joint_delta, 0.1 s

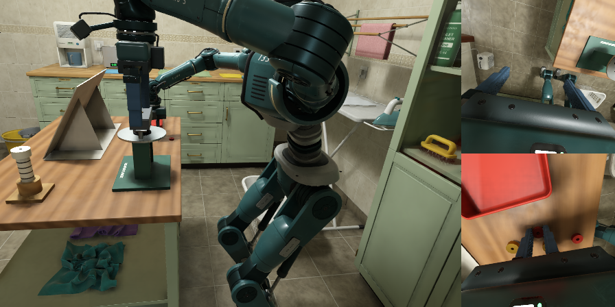R joints 86 61 -108 87 -91 69 -65, 472 -385 18, -1 0 -100, -100 -3 1, 21. L joints 129 61 -108 101 111 -103 40, 422 318 319, 1 0 -100, 0 -100 0, 110. Torso joints 377. Base. Camera 343 859 469, -16 -90 -40, -99 15 6

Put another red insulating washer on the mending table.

R492495500492501494498514 L500499500499500500500500
